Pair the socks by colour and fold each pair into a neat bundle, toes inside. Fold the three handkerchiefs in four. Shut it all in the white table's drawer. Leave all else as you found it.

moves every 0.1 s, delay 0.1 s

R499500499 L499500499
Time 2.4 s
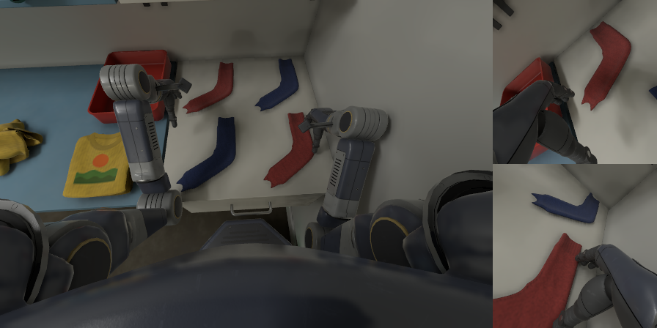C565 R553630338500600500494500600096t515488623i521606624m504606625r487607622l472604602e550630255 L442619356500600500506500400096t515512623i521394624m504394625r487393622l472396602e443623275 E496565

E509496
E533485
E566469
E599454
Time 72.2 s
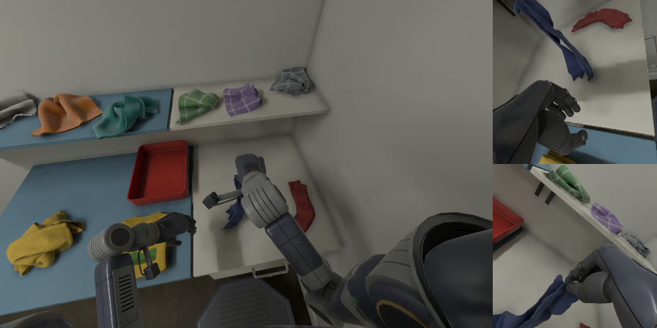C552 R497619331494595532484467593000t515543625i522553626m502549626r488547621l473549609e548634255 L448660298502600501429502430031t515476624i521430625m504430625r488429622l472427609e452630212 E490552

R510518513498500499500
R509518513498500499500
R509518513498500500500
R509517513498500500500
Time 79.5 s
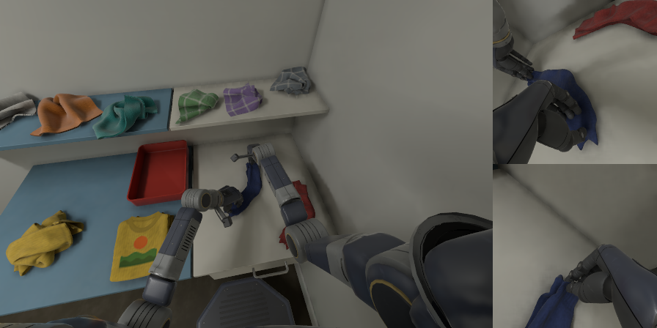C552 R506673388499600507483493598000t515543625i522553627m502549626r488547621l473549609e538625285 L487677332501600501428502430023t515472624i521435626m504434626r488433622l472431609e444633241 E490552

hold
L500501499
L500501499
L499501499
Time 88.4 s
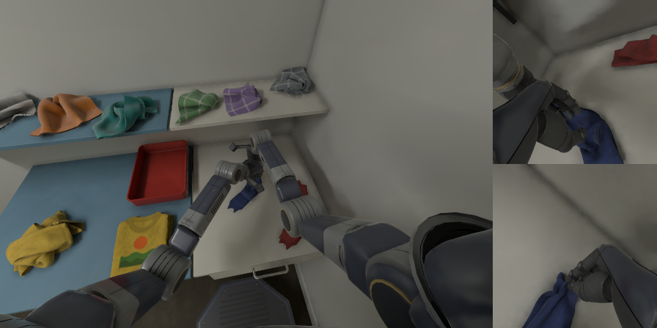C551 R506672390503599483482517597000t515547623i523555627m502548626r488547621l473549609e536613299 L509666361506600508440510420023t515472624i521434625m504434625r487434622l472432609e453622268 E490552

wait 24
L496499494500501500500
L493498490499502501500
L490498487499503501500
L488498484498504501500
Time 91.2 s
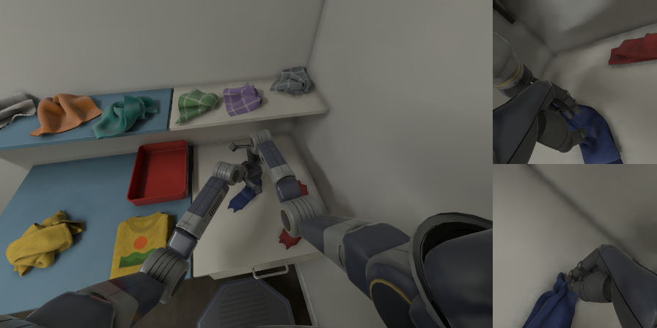C551 R506672390503599483482517597000t515547623i523555627m502548626r488547621l473549609e536613299 L508665359505600507439509421023t515472624i521434625m504434625r487434622l472432609e452623266 E490552

L486499481497505502500
L484499481497505503500
L484500481497504502500
L484500481498504502500
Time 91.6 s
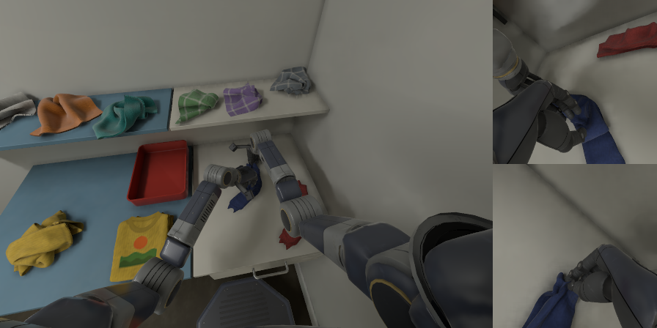C551 R506672390503599483482517597000t515547623i523555627m502548626r488547621l473549609e536613299 L501665350503600503433504426023t515472624i521434625m504434625r487434622l472432609e449626261 E490552

L484502481
L484506480
L484509480
L485511482
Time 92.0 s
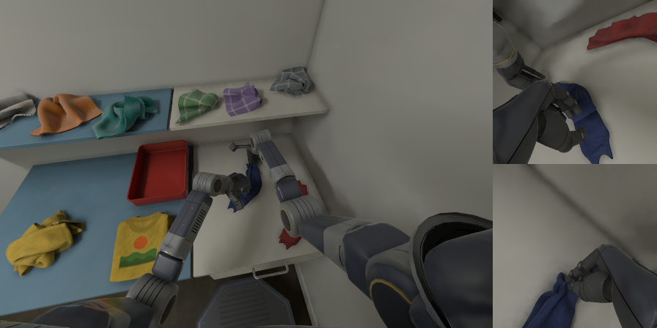C551 R506672390503599483482517597000t515547623i523555627m502548626r488547621l473549609e536613299 L495667342501600501431502428023t515472624i521434625m504434625r487434622l472432609e447628253 E490552

L488513486
L491514491
L494513494
L496511496
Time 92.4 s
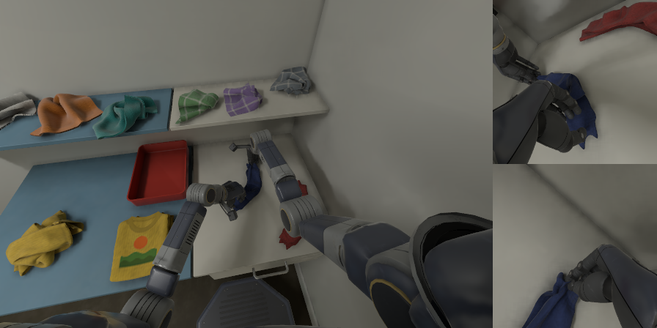C552 R506675389503599483483517597000t515547623i523555627m502548626r488547621l473549609e534616297 L489675336501600501431502428023t515472624i521434625m504434625r487434622l472432609e444633245 E490552

L498507497
hold
hold
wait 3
L500499500
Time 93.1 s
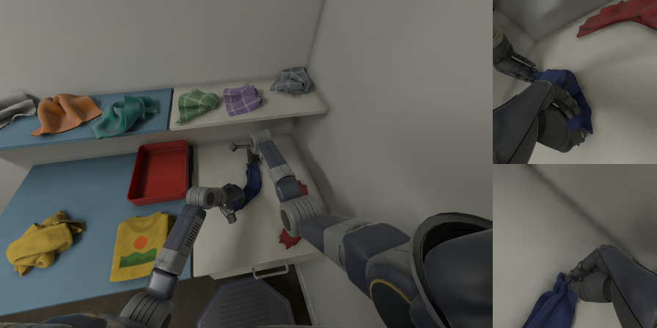C552 R506675389503599483483517597000t515547623i523555627m502548626r488547621l473549609e534616297 L489678335501600501431502428023t515472624i521434625m504434625r487434622l472432609e444633243 E490552

hold
L499499499
hold
hold
hold
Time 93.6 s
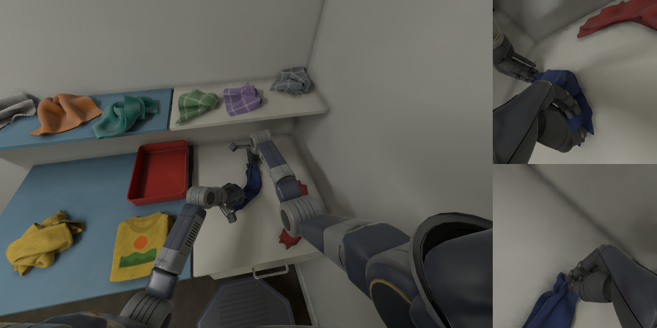C551 R506672390503599483482517597000t515547623i523555627m502548626r488547621l473549609e536613299 L490675337501600501431502427023t515472624i521434625m504434625r487434622l472432609e446630245 E490552

L499501499
L500502499
L500502499
hold
L499501499
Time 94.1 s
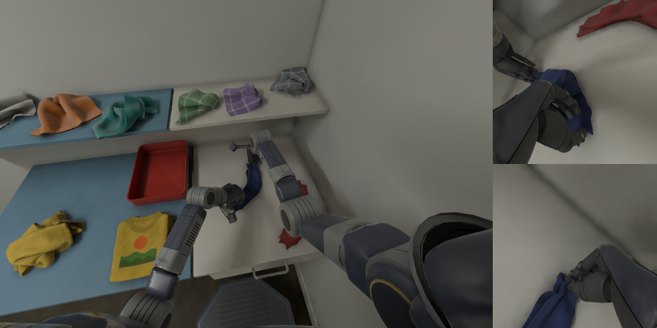C552 R506675389503599483483517597000t515547623i523555627m502548626r488547621l473549609e534616297 L489678336501600501431502428023t515472624i521435625m504434625r487434622l472432609e444633244 E490552

L499502499
hold
L499502498
hold
L499503498i501499500
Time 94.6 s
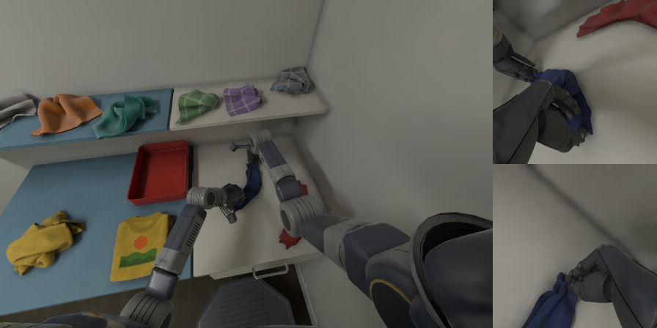C552 R506675389503599483483517597000t515547623i523555627m502548626r488547621l473549609e534616297 L489679336501600502431502428022t515472624i521435625m504435625r487434622l472432609e444633244 E490552

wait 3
Lt500496500i500503500m500504500r500506500l500505500
L498502497
Lt500496500i500504500m500504500r500506500l500506500
L498503497t500496500i500504500m500504500r500506500l500506500
L497503496i500504500m500504500r500506500l500506500
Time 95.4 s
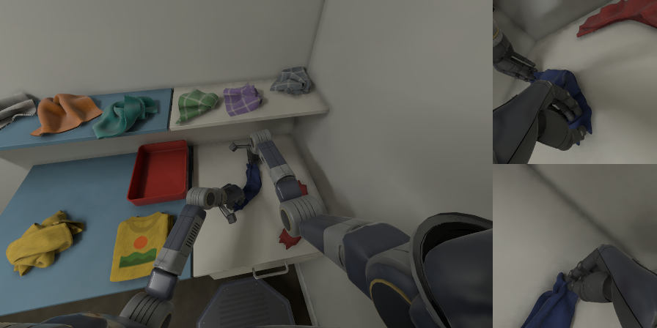C552 R506675389503599483483517597000t515547623i523555627m502548626r488547621l473549609e534616297 L489679336501600502431502428016t515469624i521438625m504438625r487439622l472437610e444633244 E490552

Lt500496500i500504500m500504500r500506499l500506500
L498503496t500496500i500504500m500504500r500506499l500506500
L498503496t500496500i500504500m500504500r500506500l500506500
L498503496t500496500i500504500m500504500r500505500l501506500
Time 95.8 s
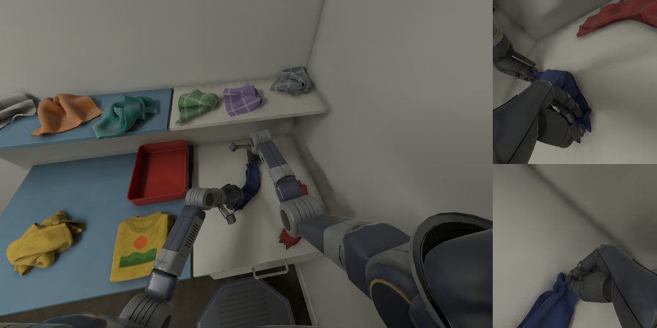C552 R506675389503599483483517597000t515547623i523555627m502548626r488547621l473549609e534616298 L488679335502600502431502428007t515465624i521442625m504443625r487447621l472444610e444633243 E490552

Lt500496500i500504500m500504500r500505500l501505499
Lt500496500i500505500m500504500
Lt500495500i500505500m500505500
Lt500494500i500506499m500505500
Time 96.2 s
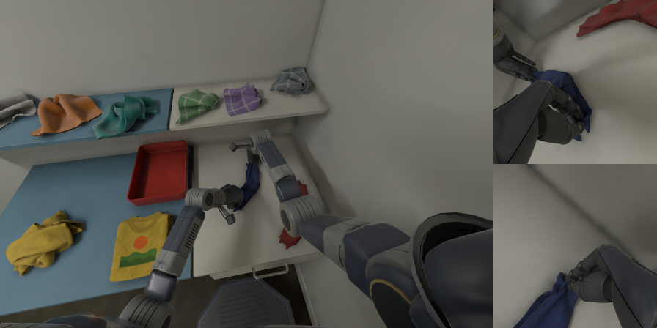C552 R506675389503599483483517597000t515547623i523555627m502548626r488547621l473549609e534616297 L488679335502600502431503428000t515462625i522446626m504447625r487453622l473451609e444633243 E490552

Lt500493500m500505500
Lt501489497i499506498m500503499
Lt503473488i498515494m501507496
Lt505457478i496525488m501513493
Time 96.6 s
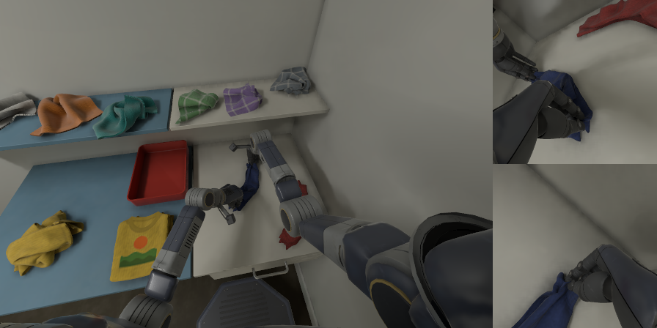C552 R506675389503599483483517597000t515547623i523555627m502548626r488547621l473549609e534616298 L488678335501600502431503428000t515461626i522447626m504450626r487453622l473451609e444633243 E490552

Lt506453474i496527486m501515492
Li495526487
hold
L499504497i496527486
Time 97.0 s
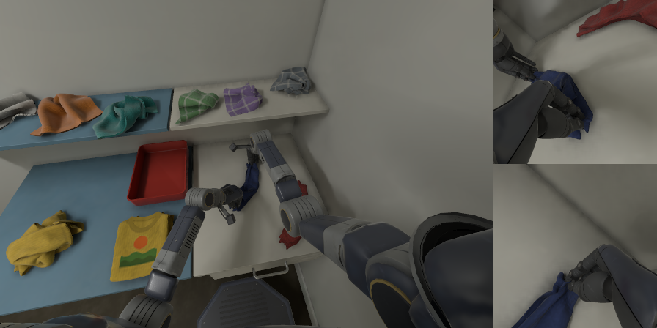C552 R506675389503599483483517597000t515547623i523555627m502548626r488547621l473549609e534616298 L488678335501600502431502428000t515459626i522448626m505449626r487453622l473451609e444633243 E490552

L499502498
L500498498
L501493500
L503489502
L505487504499500500500
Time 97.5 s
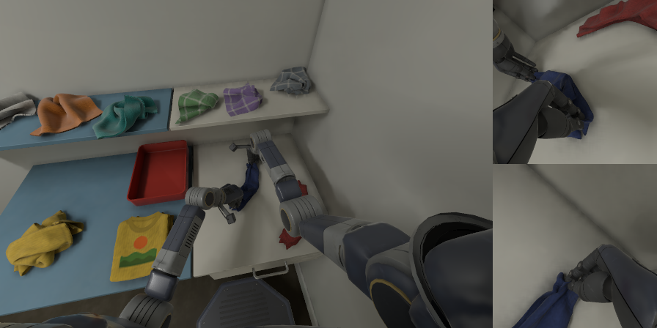C552 R506675389503599483483517597000t515548623i523555627m502548626r488547621l473549609e534616297 L488677335501600501431502428000t515459626i522448626m504449626r487453622l473451609e444633243 E490552

L507486506499499501500
L508488508498498502500
L510489511498498502500
L511491512497498502500
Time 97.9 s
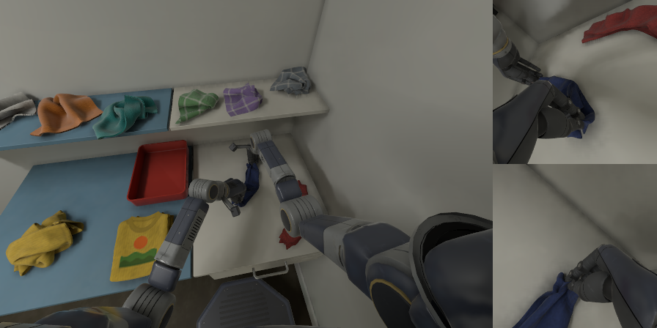C552 R506675389503599483483517597000t515548623i523555627m502548626r488547621l473549609e534616297 L491672338500600499432499427000t515458626i522448626m504449626r487453622l473451609e445632249 E490552

L512493512497498502500
L512496512498497502500
L512500511499497501500
L511503511500497501500
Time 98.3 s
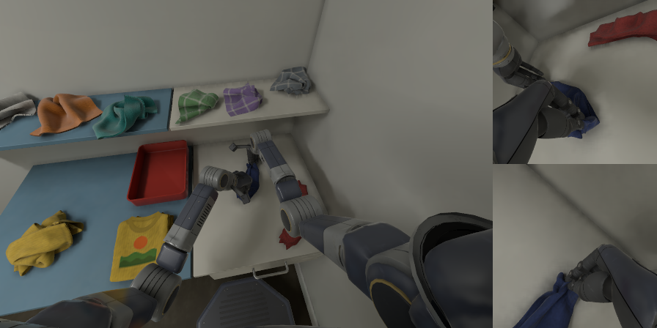C551 R506672390503599483482517597000t515548623i523555627m502548626r488547621l473549609e536613299 L498666345496600495435494424000t515458626i522448626m504449626r487453622l473451609e448626259 E490552

L511505512500497501500
L509508510499497500500
L507509508
L505509506
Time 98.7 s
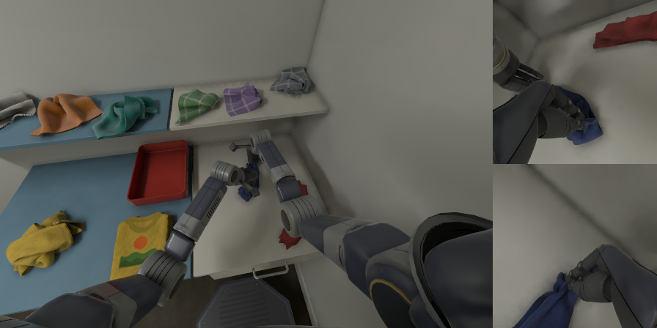C552 R506675389503599483483517597000t515548623i523555627m502548626r488547621l473549609e534616297 L502671349495600493438492422000t515458626i522448626m504449626r487453622l473451609e449627265 E490552

L504508504
L502505501
L500502499
L499501499
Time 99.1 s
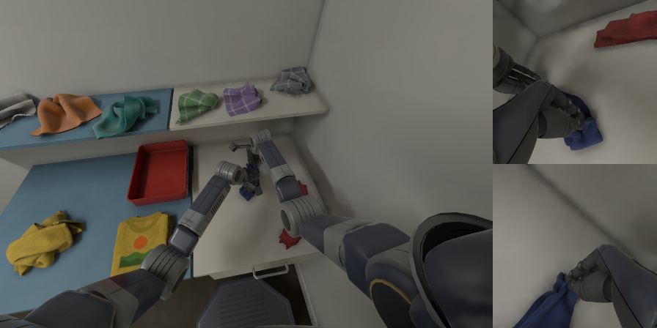C551 R506672390503599483482517597000t515548623i523555627m502548626r488547621l473549609e536613299 L505672353496600493439492421000t515458626i522448626m504449626r487453622l473451609e452622268 E490552

hold
hold
hold
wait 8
L502501502t506456475r500499500
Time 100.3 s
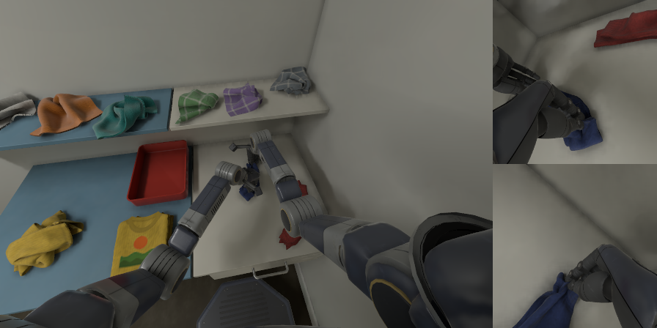C551 R506672390503599483482517597000t515548623i523555627m502548626r488547621l473549609e536613299 L504672353496600493439492421000t515458626i522448626m504449626r487453622l473451609e452622268 E490552

L505502506t504468484i497518492m500508495r500495501l499495501
L505501507502499499500t501493495i499500498m500495498r499487501l498487501
L504500505504499498500t500512499i499487500m500489498r500485501l499485501
L504500504505500497500t500515499i498484500m500486499r501490499l501486500
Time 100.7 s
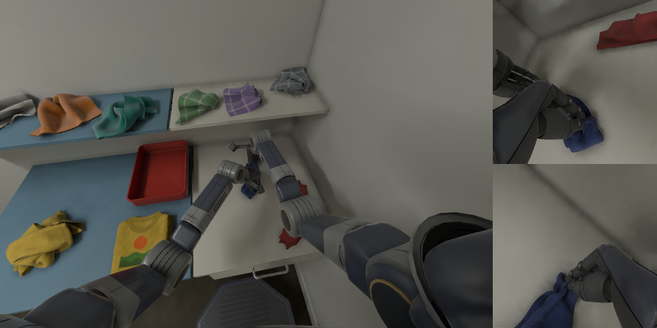C551 R506672390503599483482517597000t515548623i523555627m502548626r488547621l473549609e536613299 L507672356497600495439494421000t515458625i523446626m504447625r487445622l471443610e453621270 E490552

L504500504505500497500t500517500i498486499m500486501r501491499l501493499
L504499504504500497500t500508500i499495499m500493501l501496499
L504498504504500497500t500502500i500501499m500499500l500498500
L502494502504500497500m500501500
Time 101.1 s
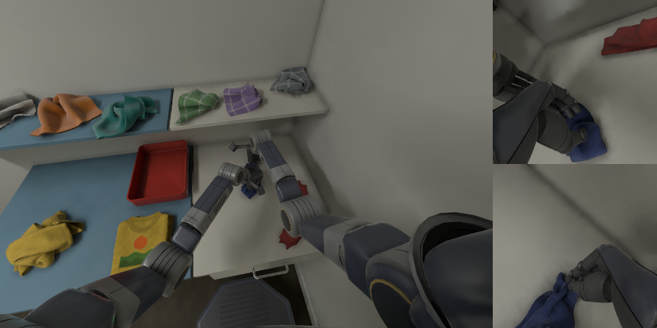C551 R506672390503599483482517597000t515548623i523555627m502548626r488547621l473549609e536613299 L509672359501600502439502421026t515474624i521432625m504433625r488434621l472433609e453622269 E490552

L500491499m500501500
L499488499502500499500t500499500
L499488499502500498500
L499488499502500498500
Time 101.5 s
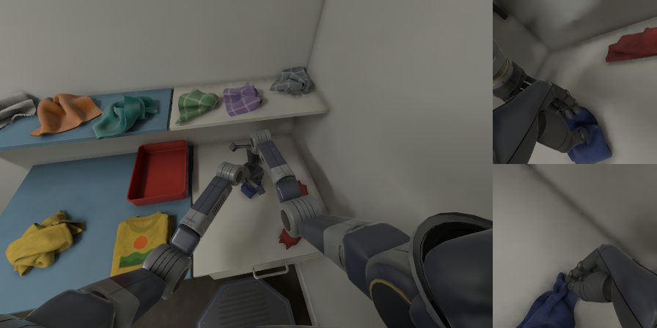C551 R506672390503599483482517597000t515548623i523555627m502548626r488547621l473549609e536613299 L509669359503600505439506421024t515473624i521434625m504434625r488434621l472432609e453622268 E490552

L499489499
L499494498
hold
hold
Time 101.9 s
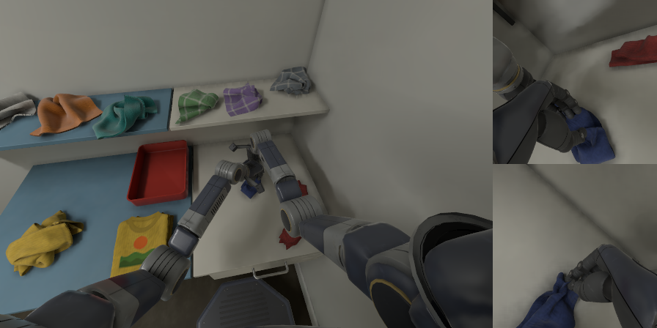C551 R506672390503599483482517597000t515548623i523555627m502548626r488547621l473549609e536613299 L509665359505600507439508421023t515472624i521434625m504434625r488434621l472432609e452623267 E490552

hold
L500499499
L499499498
L494497494501500500500
L488495489
L482492484
L478491480
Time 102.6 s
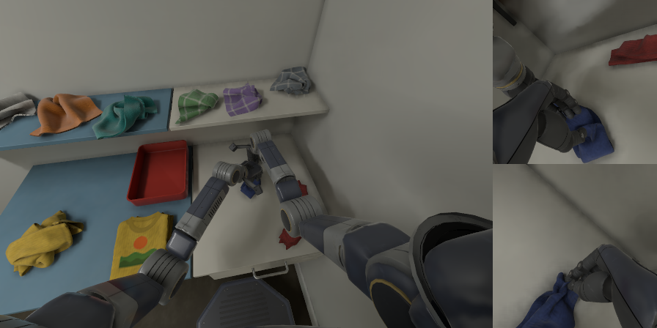C551 R506672390503599483482517597000t515548623i523555627m502548626r488547621l473549609e536613299 L508664358505600508439509421023t515472624i521434625m504434625r488434621l472432609e451624265 E490552

L475491478
L474492476
L473493475
L473495475
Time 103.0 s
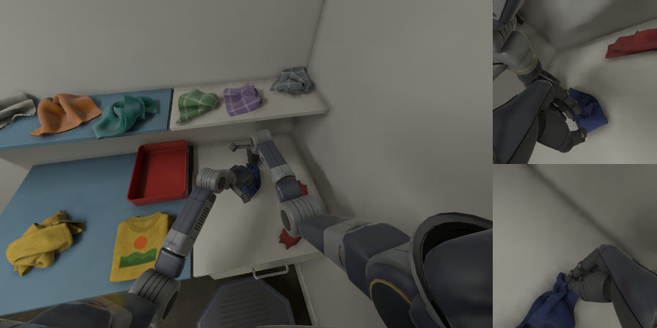C551 R506672390503599483482517597000t515548623i523555627m502548626r488547621l473549609e536613299 L497660348505600508440509421023t515472624i521434625m504434625r488434621l472432609e447628254 E490552

L473497475
L473497475
L473498474499501500500
L473498474
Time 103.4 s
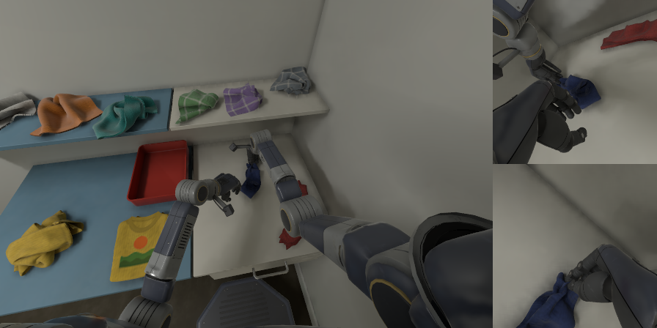C552 R506675389503599483483517597000t515548623i523555627m502548626r488547621l473549609e534616297 L484661336505600508439509421023t515472624i521434625m504434625r488434621l472432609e444633241 E490552

L473498474500501500500
L473498474
L473499474
L472499474500501500500
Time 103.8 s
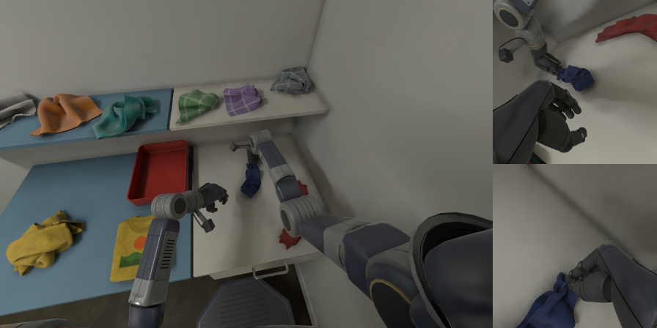C552 R506675389503599483483517597000t515548623i523555627m502548626r488547621l473549609e534616297 L473660325505600508438509422023t515472624i521434625m504434625r488434621l472432609e445634228 E490552

L473499473
L474499473499501500500
L475500475
L477500478
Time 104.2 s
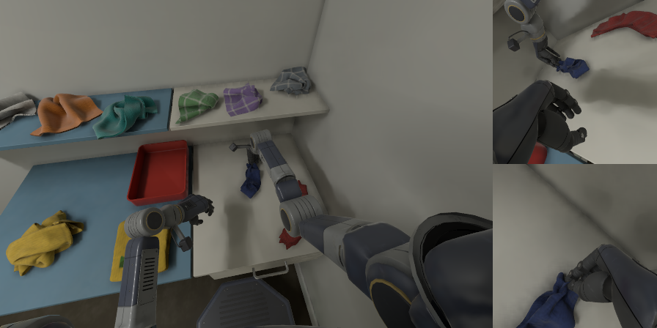C552 R506675389503599483483517597000t515548623i523555627m502548626r488547621l473549609e534616297 L461659314506600508437509423023t515472624i521434625m504434625r488434621l472432609e448632218 E490552

L482500481
L486501485500501500500
L492501492
hold
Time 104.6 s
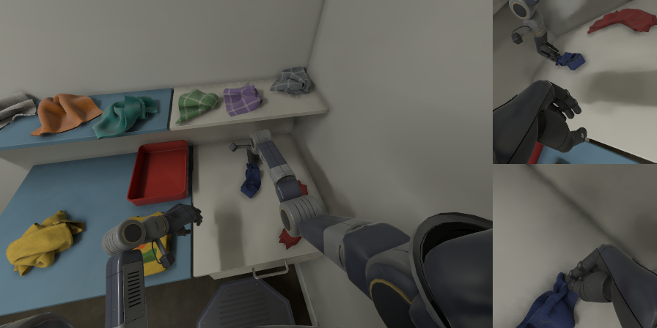C552 R506675389503599483483517597000t515548623i523555627m502548626r488547621l473549609e534616298 L453659306506600507437509423023t515472624i521434625m504434625r488434621l472432609e451630212 E490552

hold
hold
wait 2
L499501498
hold
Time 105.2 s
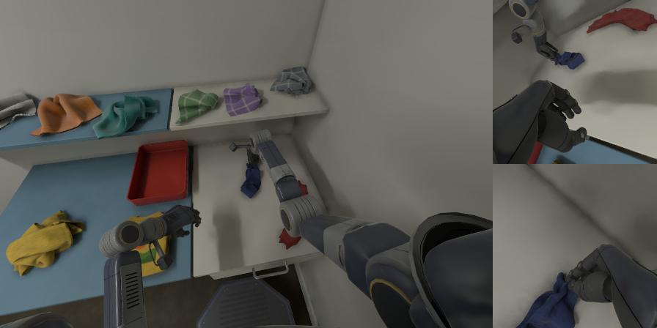C552 R506675389503599483483517597000t515548623i523555627m502548626r488547621l473549609e534616298 L452659305506600507436509424023t515472624i521434625m504434625r488434621l472432609e451630212 E490552

hold
hold
hold
hold
L499500499
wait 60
R500495497501500500500
R500491496502501500500 L498500498
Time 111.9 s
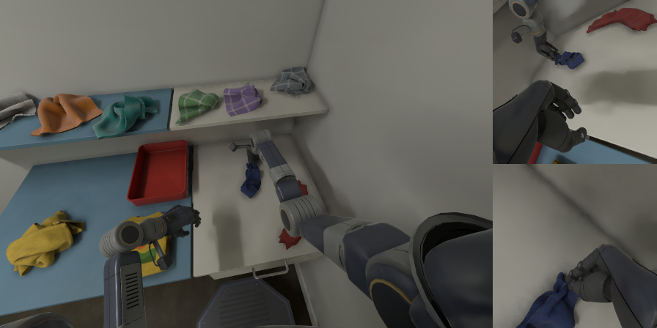C552 R506675389503599483483517597000t515548623i523555627m502548626r488547621l473549609e534616298 L452660305506600507436509424023t515472624i521434625m504434625r488434621l472432609e452630212 E490552

R500487494504501500500 L497500498
R500485493505501501500 L496500498
R501484492506502501500 L496500497
R501483491506502501500 L496501497
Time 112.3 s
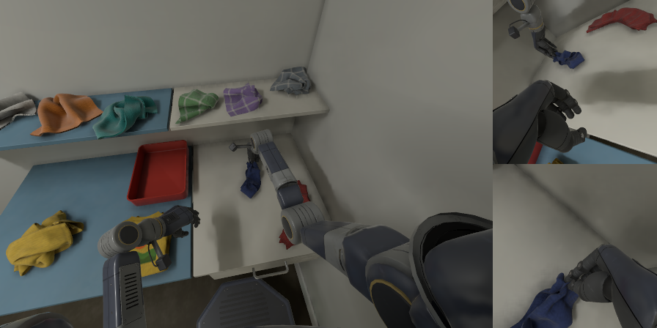C552 R506671388502599488484513598000t515548623i523555627m502548626r488547621l473549609e536620293 L452660305506600507436509424023t515472624i521434625m504434625r488434621l472432609e452630212 E490552

R500483489506503501500 L496501498
R500484487507505500500 L496500498
R500485485508506500500 L496500497
R499485484508506500500 L496500497
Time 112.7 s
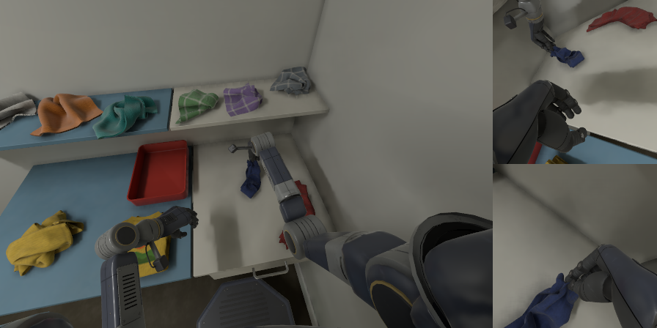C552 R506664384500600497488503599000t515548623i523554627m502548626r488547621l473549609e537625285 L450660304506600507436509424023t515472624i521434625m504434625r488434621l472432609e452630212 E490552

R499486483508506500500 L496500497
R498489482508506500500 L496500498
R497493481508507500500 L496500498
R497496481508507500500 L496500498
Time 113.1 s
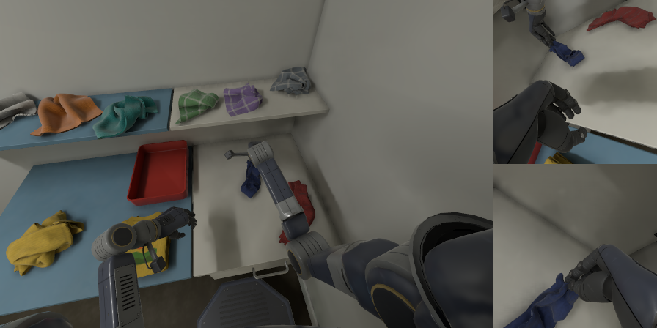C552 R506657377500599511499489599000t515548623i523554627m502548626r488547621l473549609e539629276 L449660304506600507436509424023t515472624i521434625m504434625r488434621l472432609e452630212 E490552

R496499480508508499500 L496500497
R495502480508509499500 L496501497
R495503480508509499500 L496501497
R494504479508509498500 L497500498
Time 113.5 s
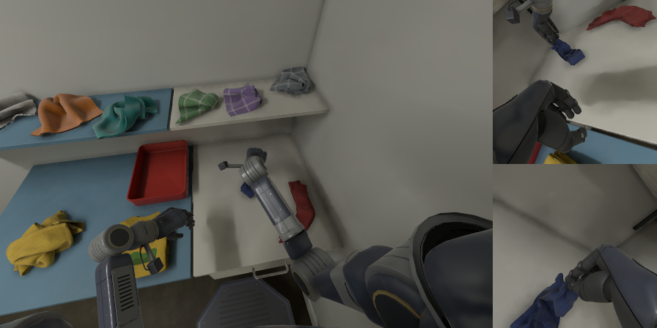C552 R505656370503597522510478597000t515548623i523555627m502548626r488547621l473549609e541632266 L447660303505600507436509424023t515472624i521434625m504434625r488434621l472432609e453630212 E490552

R493505479508510498500 L497500498
R493506481508510499500 L496500497
R494508482507509499500 L496500497
R494509484505509498500 L496500498
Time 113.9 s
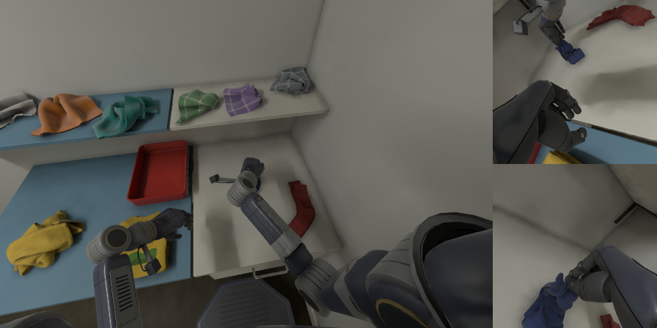C552 R503658361509593535524464590000t515548623i523554627m502548626r488547621l473549609e544633260 L446660303506600507436509424023t515472624i521434625m504434625r488434621l472432609e453630213 E490552

R494511485504508498500 L496500498
R494513485505508498500 L496501497
R495515486504508498500 L496501497
R495515488504508498500 L496500497
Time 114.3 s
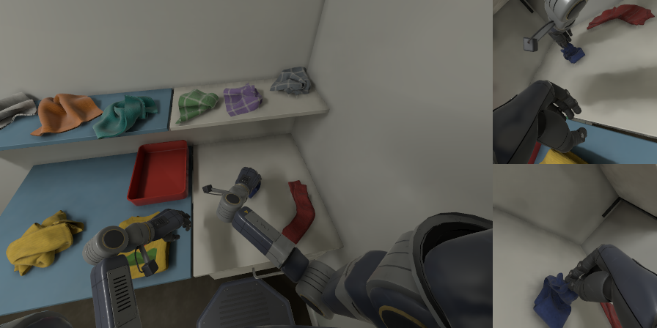C552 R501663355517590541534456583000t515549623i523554627m502548626r488547621l473549609e543633260 L445660302506600507436509424023t515472624i521434625m504434625r488434621l472432609e453630213 E490552

R495514490504505499500 L496500498
R496513492503503499500 L497500498
R497512493501503499500 L497500498
R497509495501502499500
